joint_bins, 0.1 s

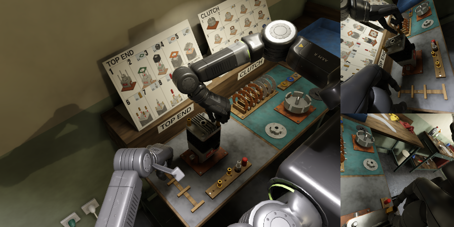R joints 102 4 -105 78 121 -112 -153, 386 -32 1085, 0 0 -100, -69 -72 0, 6, tips 15 32 125, 15 62 126, 7 43 74, -10 40 66, -21 40 59. L joints 104 81 -102 129 102 -54 -16, 339 238 1091, 0 0 -100, -50 87 0, 13, tips 15 -27 124, 15 -67 126, 7 -43 74, -10 -40 66, -21 -39 60. Torso joints 392. Base. Camera -42 435 1787, 58 -37 -72, -62 -78 -10

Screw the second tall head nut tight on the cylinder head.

128 128 128 127 129 128 130 0 128 130 128 129 126 128 128 128 128 128 128 128 128 128 128 128 128 128 128 128 128 128 33 128 128 128 128 128 128 128 128 128 128 128 128 128 128 128 128 128 128 128
